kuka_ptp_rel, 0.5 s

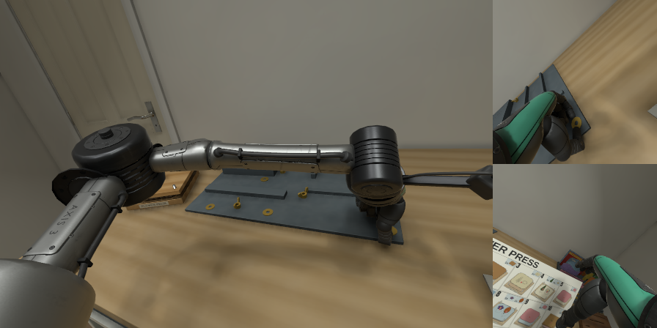R joints 134 84 -54 118 -94 91 -147, 449 -341 338, 43 0 -90, 90 0 43, 96, tips 15 -12 123, 21 106 124, 4 106 125, -13 107 122, -28 104 102. L joints 124 42 -103 112 63 -74 80, 584 97 4, 1 0 -100, -100 -8 -1, 9, tips 17 -29 107, 18 -62 108, 6 -43 74, -10 -40 66, -21 -40 59. Torso joints 112. Base. Head 39 11. Camera 217 58 331, 67 62 -42, 60 -78 -20

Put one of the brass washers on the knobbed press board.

R: PTP_REL {A1 0.08, A2 0.11, A3 0.09, A4 0.10, A5 0.11, A6 0.06, A7 0.01}
L: PTP_REL {A1 1.04, A2 0.18, A3 1.18, A4 -0.01, A5 1.57, A6 -1.16, A7 -0.98}
L: GRIP(0.0)
L: SET_thumb({thumb_x 0.9, thumb_y -1.8, thumb_z -1.6})
L: SET_index({index_x 0.5, index_y 2.8, index_z -1.2})
L: SET_middle({middle_x 0.1, middle_y 0.0, middle_z -4.9})
L: SET_ring({ring_x 0.1, ring_y 0.3, ring_z -4.3})
L: SET_little({little_x 0.6, little_y -0.4, little_z -3.9})
